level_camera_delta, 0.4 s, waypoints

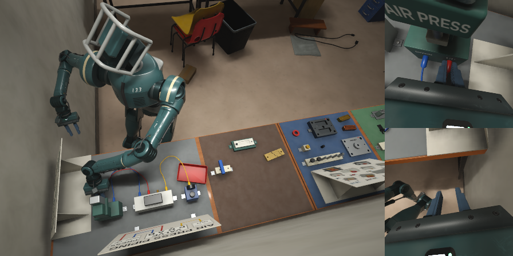R -639 1161 545, 17 86 -48, -94 -1 -35, 32. L -407 1169 157, 14 77 -62, -98 1 -21, 11. Base. Camera 1223, 5 89 46, 100 -5 0

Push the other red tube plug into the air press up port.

R500500499500500500500 L500500503496500500489 B501500500
